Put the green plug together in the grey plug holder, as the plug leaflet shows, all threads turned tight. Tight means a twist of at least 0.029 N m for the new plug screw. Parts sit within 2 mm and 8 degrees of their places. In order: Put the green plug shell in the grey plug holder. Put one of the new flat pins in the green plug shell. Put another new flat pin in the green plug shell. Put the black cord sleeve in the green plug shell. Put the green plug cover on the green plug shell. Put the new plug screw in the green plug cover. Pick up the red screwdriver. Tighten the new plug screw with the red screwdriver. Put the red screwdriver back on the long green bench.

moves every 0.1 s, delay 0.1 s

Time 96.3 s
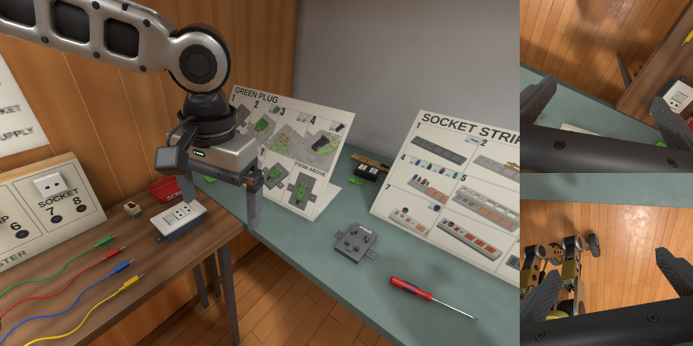C535 R603557236500600500587500451110e608514165 L483567320500600500413500549110e415491307 E528535

hold
R500497500 L500497500
R500491500e500491500 L500491500e500491500
R500482500e500482500 L500482500e500482500
R500476500e500477500 L500476500e500477500
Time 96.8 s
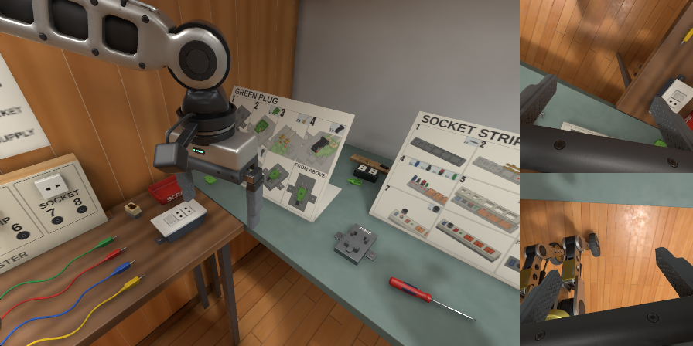C535 R603556236500600500587500451110e608515165 L483566320500600500413500549110e415492307 E528535

R500474500e500476501 L500474500e499477499
R500475500e500477500 L500476500e500478499
R500479500e500479500 L500479500e500479500
R500486500e501482500 L500485500e501480502
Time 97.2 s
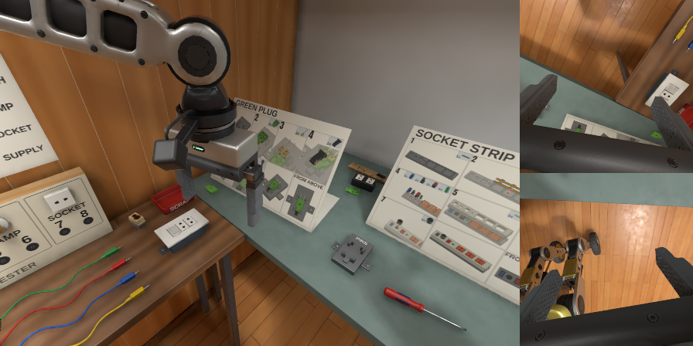C535 R603555236500600500587500451110e608514165 L483565320500600500413500548110e415491307 E528535

R500494500e501489500 L500493500e501488502
hold
hold
hold
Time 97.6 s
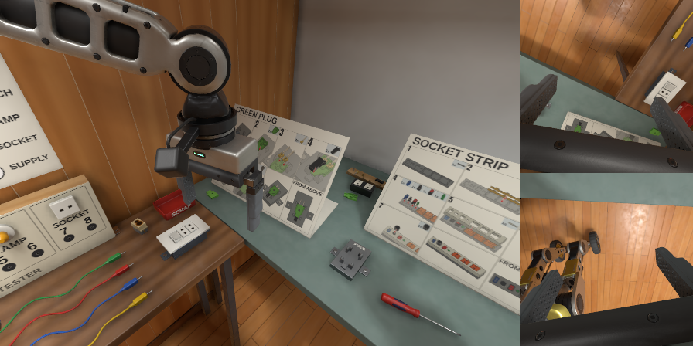C535 R603557236500600500587500452110e608514165 L483567320500600500413500549110e415491307 E528535

R500499500
hold
L500500501
L500499504502500499500
L500498508504499498500
L500497512505499496500e495499495
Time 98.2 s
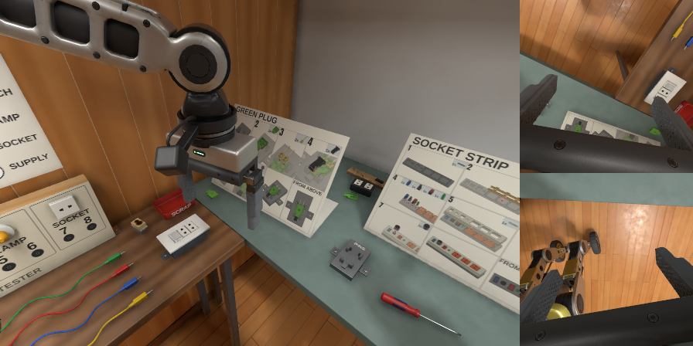C535 R603557236500600500587500451110e608514165 L483567321500600501413500549110e415491307 E528535

L500496517507499495500e493499493
L500494521509499494500e491500492
L500491524510499493500e489500491
L499489527512499492500e488501490
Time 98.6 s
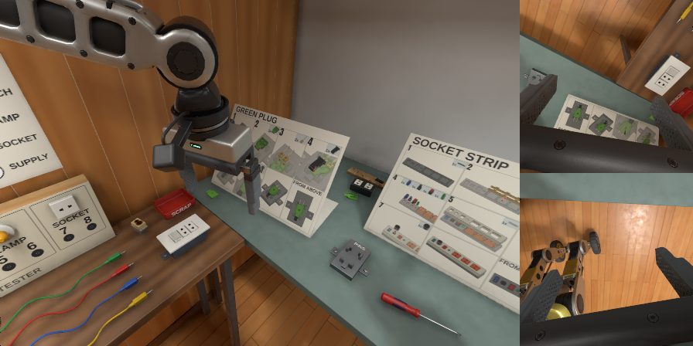C535 R603557236500600500587500452110e608514165 L483565328507599511412501547110e412491304 E528535

L498487530514499492500e486502488
L497484533516500491500e485503487
L496481534517501490500e483504486
L496478535518501490500e482506486
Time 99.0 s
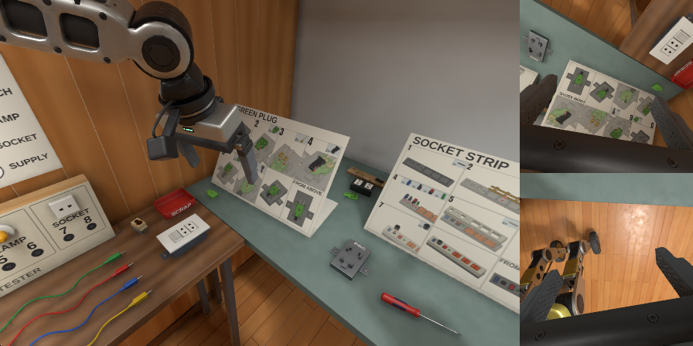C535 R603557236500600500587500452110e608514165 L482559340519593530412503547110e406491300 E528535

L495475535519501489500e482509486
L494471534521503489500e481510484
L494468531522504489500e481512485
L494466529523505490500e482514486
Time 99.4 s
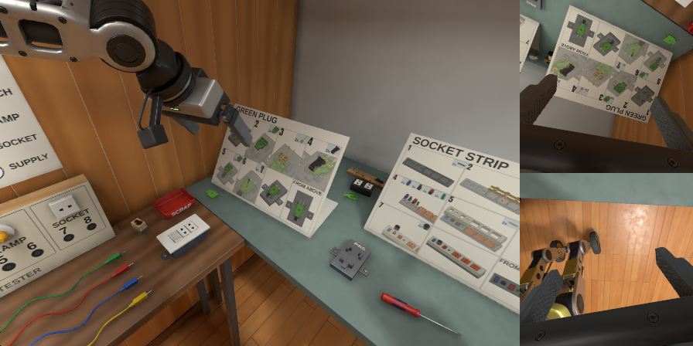C535 R603557236500600500587500452110e608514165 L480549355535577553414504550110e398495293 E528535

L494464527524506490500e482518488
L495462523525508491500e483521489
L496460519526510492500e484523491
L497460515528511493500e485525493
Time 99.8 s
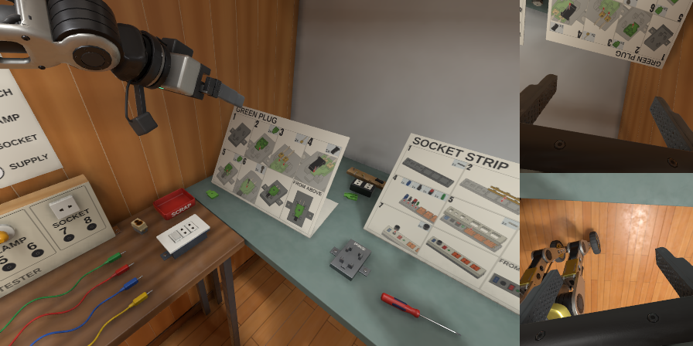C535 R603557236500600500587500452110e608514165 L478533367551548571419497559110e390503288 E528535

L499460510529512495500
L501462505530513497500
L504465499532515499500
L508470493533516502500
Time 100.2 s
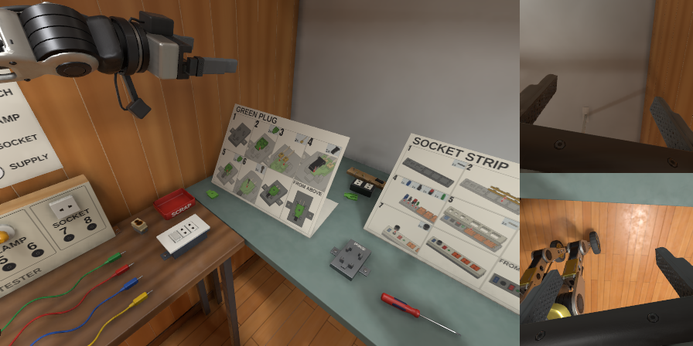C535 R603557236500600500587500451110e608514165 L477516371567512573430476568110e384513286 E528535

L513477486533517504500
L518484481534518506500
L522491475534519508500e503527516
L525500471533519510500e506523518
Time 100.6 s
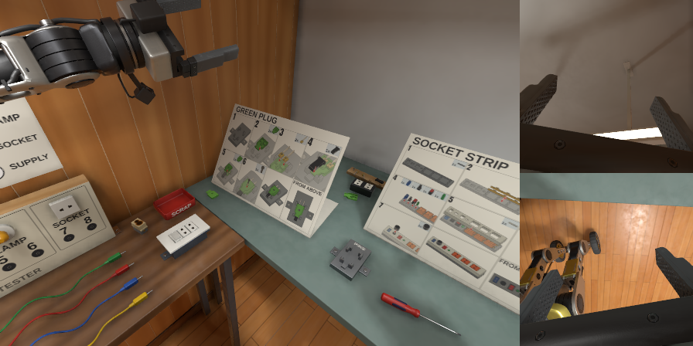C535 R603557236500600500587500451110e608514165 L483506366584484553450440562110e383524289 E528535

L527508467533520512500e507518518
L527517465533521514500
L526525465532521516500
Re500501500 L524532467531521517500e513506520
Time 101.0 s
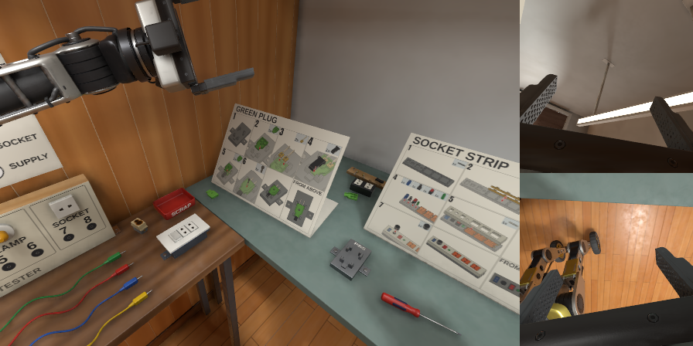C535 R603556236500600500587500452110e608514165 L494509352597483516478409535110e387532297 E528535

L521537469530521519500e514501521
Re500500500 L517544469533524522500e516496521
L511548476530522523500e517495519
Re500501500 L502546484527520523500e515491516
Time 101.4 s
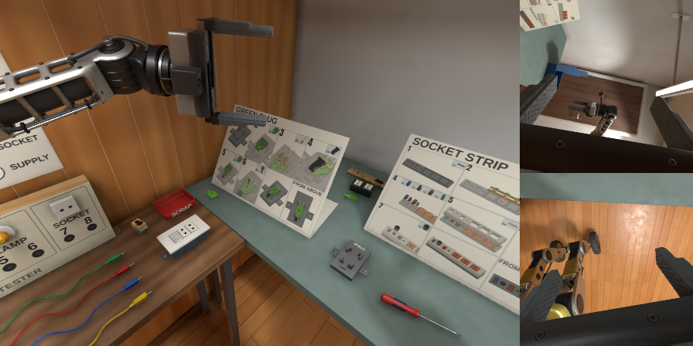C535 R603557236500600500587500451110e608514165 L502525339598510482509401492110e393534305 E528535

L495546490525519524500e515488515
L489542497524517525500e514487513
L484539504522516525500e514486512
L479534509520514525500e513485510
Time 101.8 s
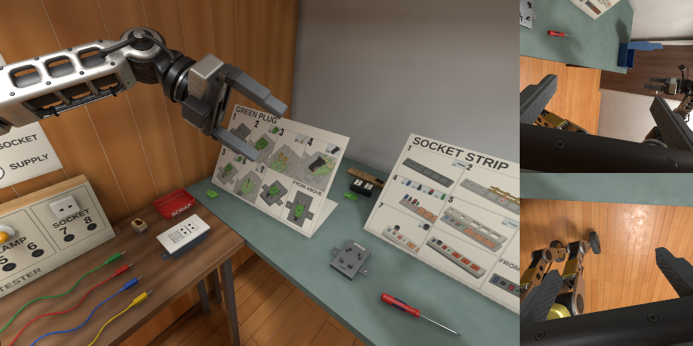C535 R603557236500600500587500451110e608514165 L501544334580552469533420450110e399530312 E528535

L475527513519512525500e512483508
L472521516517510524500e511482506
L471515518515509523500e509483504
L471510518513507522500e508485503
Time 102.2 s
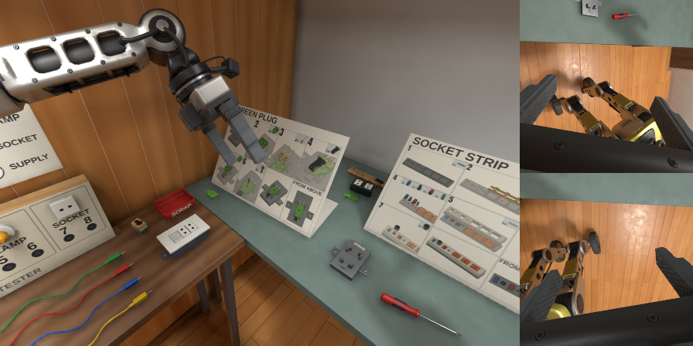C535 R603557236500600500587500451110e608514166 L491556339550584476544452424110e403523315 E528535

L472505518512506520500e507486502
L473501517510504518500e506487501
L475499515509503516500e505488500
L478497513508502514500e505489500
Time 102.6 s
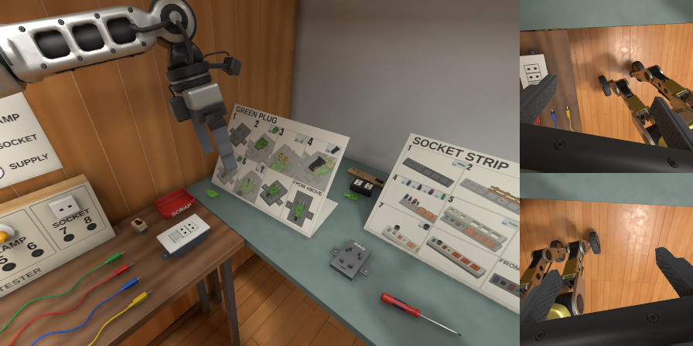C535 R603557236500600500587500451110e608514166 L479559347521597489547480414110e407517316 E528535

L482496511506501512500e504491500
L486496508504501509500e504492500
L490497506503501506500
L494498503502500504500
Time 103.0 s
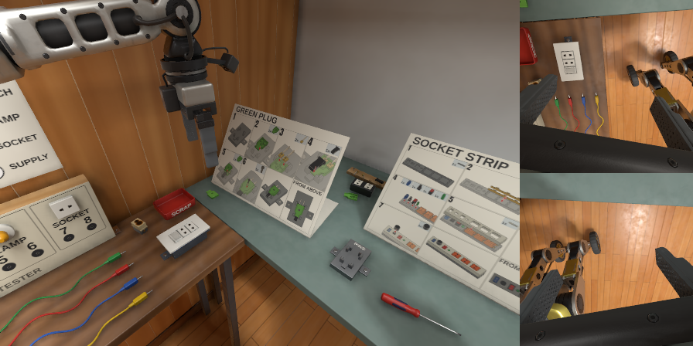C535 R603557236500600500587500451110e608514166 L471557352503600498547497412110e408513315 E528535

hold
L500500500
hold
hold
B503500501
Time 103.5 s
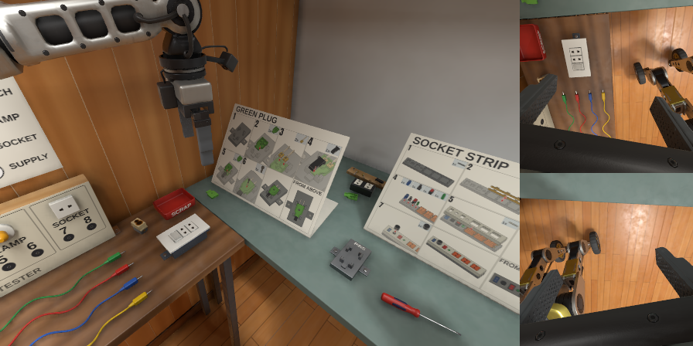C535 R603557236500600500587500451110e608514166 L469557353500600500547500412110e408512315 E528535

B511500504
B524500509
B538500514
B550501518
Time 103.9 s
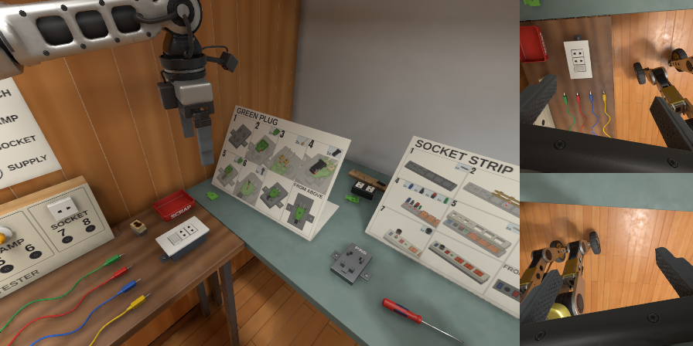C535 R603556236500600500587500451110e608514166 L469556353500600501547500412110e409512316 E528535

B557501521
B562502523
L499500500 B563502524
R500500501 B561501523
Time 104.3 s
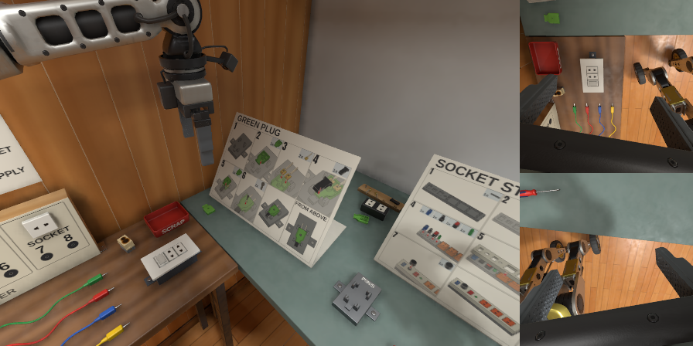C535 R603557236500600500587500452110e608514166 L469557353500600500547500412110e408512316 E528535

B555501521
B547501518
L500499499 B537501514
R499499498 B524500509
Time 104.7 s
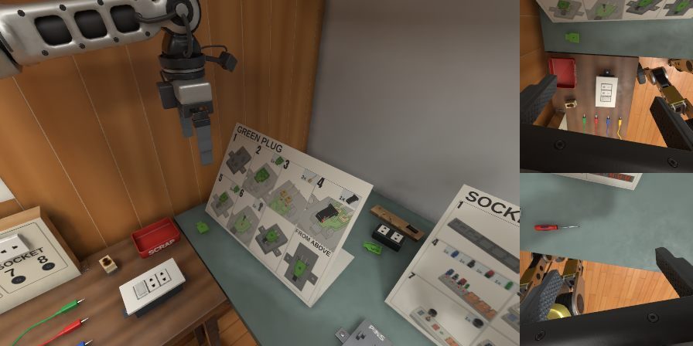C535 R603557236500600500587500452110e608514165 L469557353500600500547500412110e408512315 E528535

B510500504
B501500497
B499500488
B500500478
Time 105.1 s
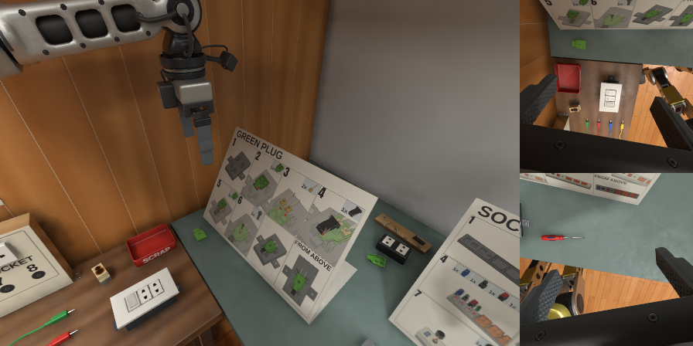C535 R603556236500600500587500452110e608514165 L469557353500600500547500412110e408512315 E528535

L502501501 B501500468
L501500500500501500500 B501500459
R500500499 B500500451
L501500500 B500500444
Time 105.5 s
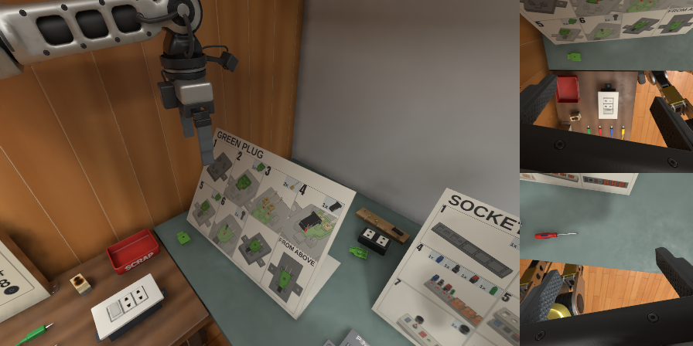C535 R603556236500600500587500451110e608514165 L469557353500600500546500411110e409512315 E528535

R500500499 B500500437
B500500431
B500500426
B500500423
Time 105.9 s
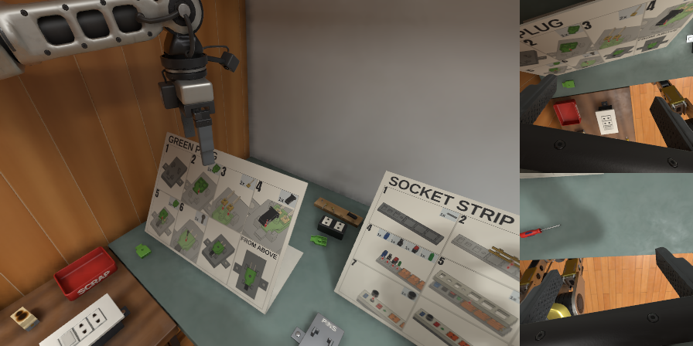C535 R603556236500600500587500451110e608515165 L470557353500600500546500411110e409512316 E528535

B500500420
B500500418
B500500418
B500500419
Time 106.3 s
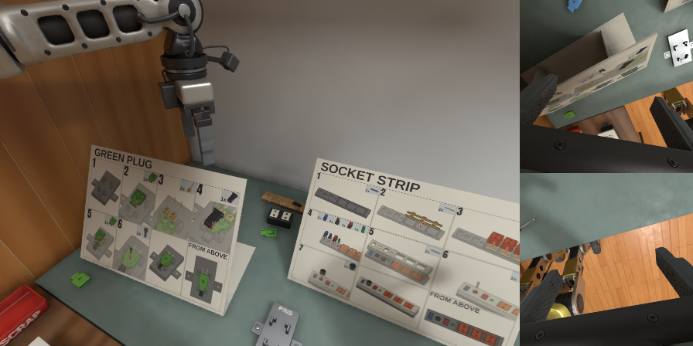C535 R603556236500600500587500451110e608515165 L470557353500600500546500411110e409512316 E528535

B500500420
B500500423
B500500428
B500500434
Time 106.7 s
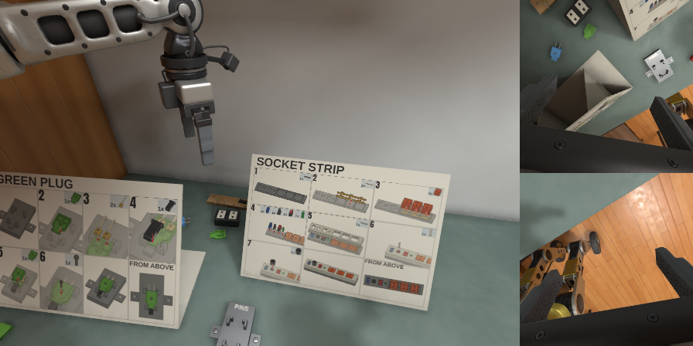C535 R603556236500600500587500451110e608515165 L470557353500600500546500411110e409512316 E528535

B500500439
B500500446
B500500454
B500500463
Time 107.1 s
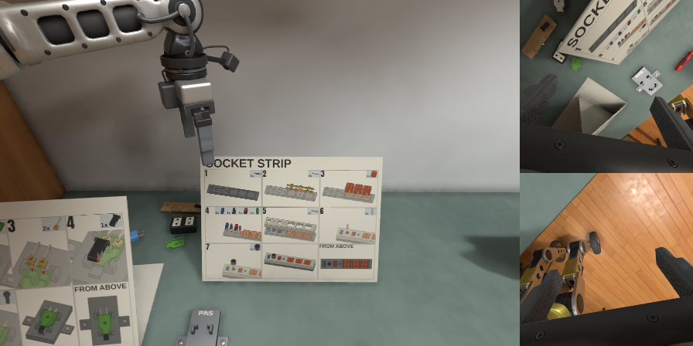C535 R603556236500600500587500451110e608515165 L470557353500600500546500411110e409512316 E528535

L499500500 B500500472
R500500501 B500500481
L499500500 B500500491
L499500500
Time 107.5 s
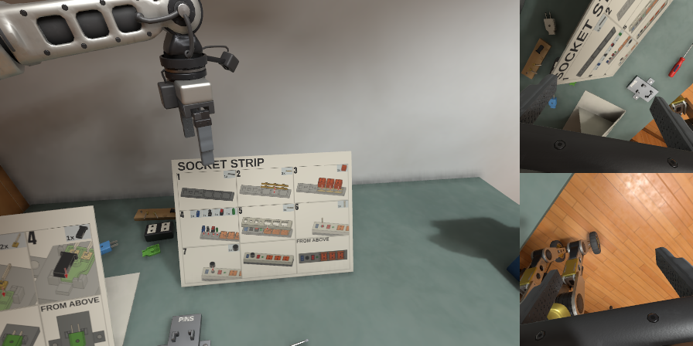C535 R603556236500600500587500452110e608514165 L469557353500600500546500411110e409512316 E528535

hold
hold
hold
hold
E511512
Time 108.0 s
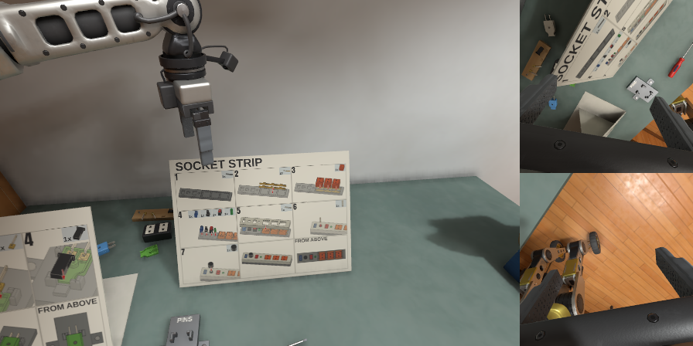C535 R603556236500600500587500451110e608514165 L469557353500600500546500411110e408512315 E528535

E534535
E558560
E568570
E555557
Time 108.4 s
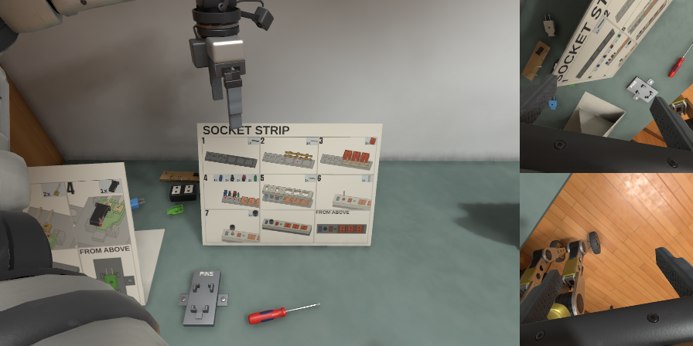C544 R603553222500600500579500439110e597511151 L488553357500600500532500405110e422509329 E537544

hold
hold
hold
hold
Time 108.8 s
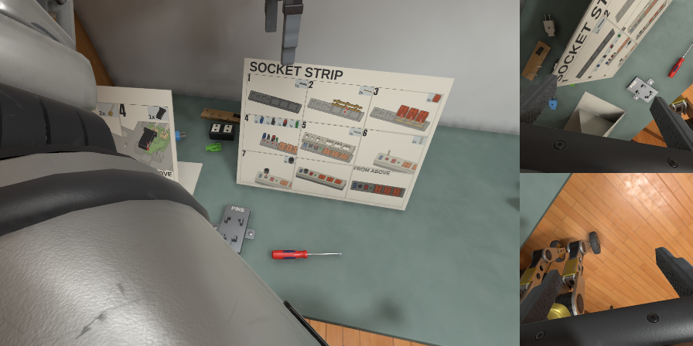C553 R600550208500600500569500428110e585508139 L507550359500600500518500402110e438506341 E546553

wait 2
L498500501500500500495
L491503506
L482506513500500500492
L471510521500500501500
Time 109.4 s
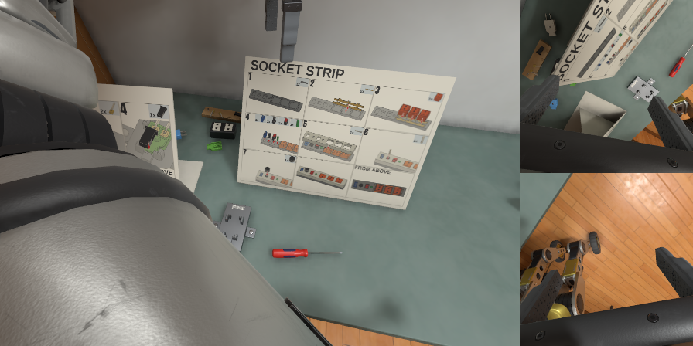C553 R600550208500600500569500428110e584508139 L506551360500600500518500402105e437507341 E546553

L464514526500500501488
L462520528500500501500
L463525527500500501484
L467531524500500502500
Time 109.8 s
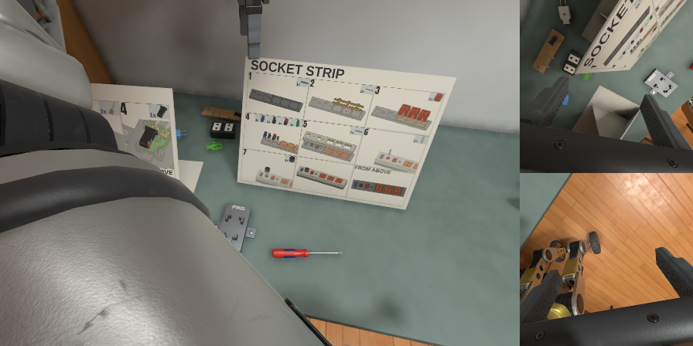C553 R600550208500600500569500428110e584508139 L492557370499600500518500402085e428514340 E546553

L470537520500500502487
L473541518499500503500
L474543516499500505487
L475544512499501506500
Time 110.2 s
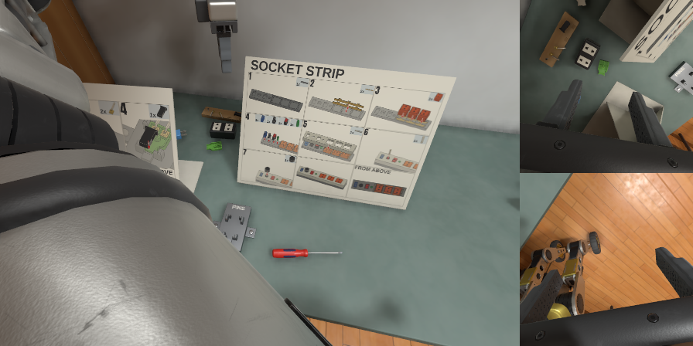C553 R600550208500600500569500428110e584508139 L479572380496600499518500402056e423520338 E546553

L476545509499501505495
L477547505499500504500
L480548500500500504500
L483548494
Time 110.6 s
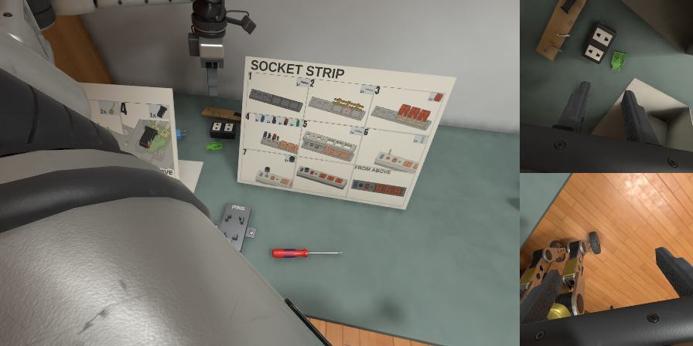C553 R600550208500600500569500428110e584508139 L468592384489599497517499401038e422524338 E546553

L486548489500500501500
L490546485
L496542483
L502532483
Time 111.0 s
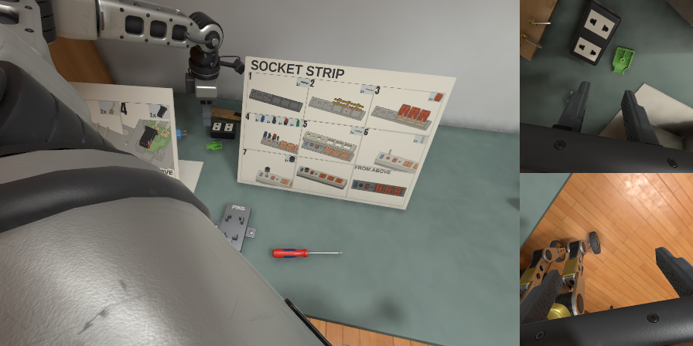C553 R600550208500600500569500428110e584508139 L462612380486599497517499401038e422528337 E546553

L505521486501500499500
L503510492
hold
L500500500500500500500
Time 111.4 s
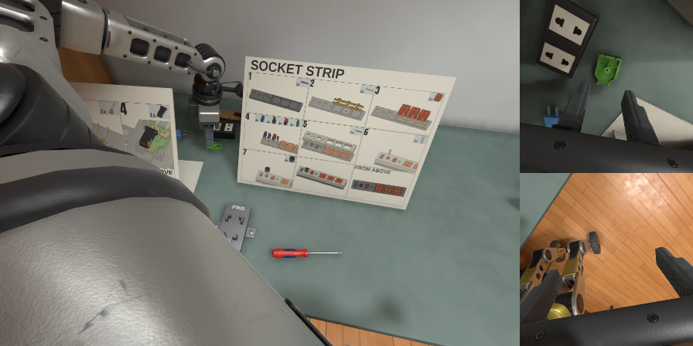C553 R600550208500600500569500428110e584508139 L463622374486599498517500401038e423529338 E546553

hold
L500501501500500500497
Re500500500 L502507502500500500497e504506502
L505514503e509508505
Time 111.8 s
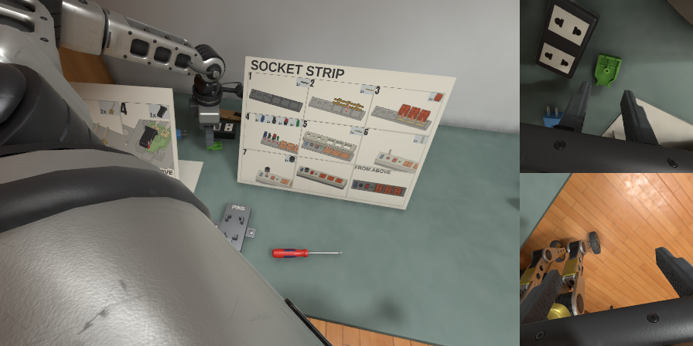C553 R600550208500600500569500428110e584508139 L463623375486599498517500401035e423530338 E546553

L506516503e512508506
L505515503e510505505
L503513501
L501511500
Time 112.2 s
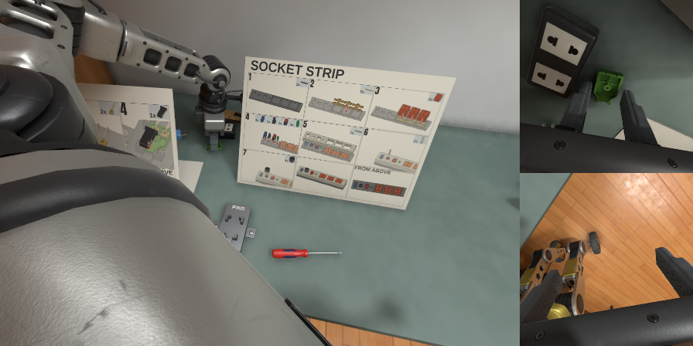C553 R600550208500600500569500428110e584508139 L465630376486599497517500401035e427533340 E546553

L500506500
hold
hold
L500500500500501500487
hold
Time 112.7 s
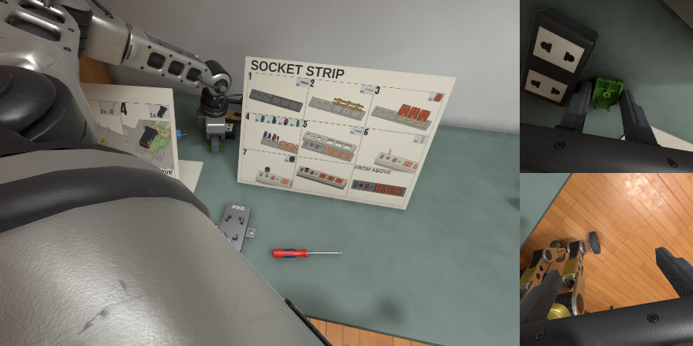C553 R600550208500600500569500428110e584508139 L465632376486599498517500401035e429533341 E546553

hold
hold
L500499500
L500492500500500500493
L500484500
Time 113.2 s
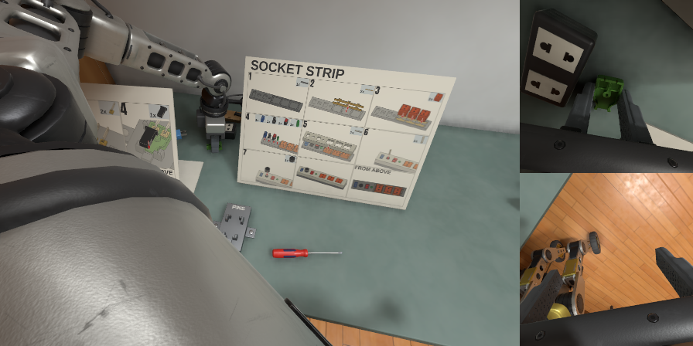C553 R600550208500600500569500428110e584508139 L465632376486599498516500401028e428533341 E546553

L500480500
L500480501
L500487501
hold
